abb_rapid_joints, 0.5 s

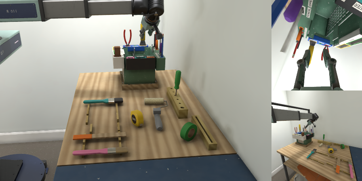R joints 7 92 171 169 46 -101 63, 824 65 268, -9 72 -69, -92 -33 -23, 36. Torso joints 691. Base. Camera 644 -1293 560, 8 91 -41, 100 -9 0
MoveAbsJ [7.1,91.7,170.7,169.5,45.8,-101.3,63.3], vmax, fine, tool0;
g_MoveTo 36.3;
Set_torso [691.2];
Set_base [0.0,0.0,0.0];

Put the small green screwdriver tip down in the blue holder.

MoveAbsJ [11.5,94.3,190.7,189.5,22.8,-102.6,25.1], vmax, fine, tool0;
g_MoveTo 39.3;
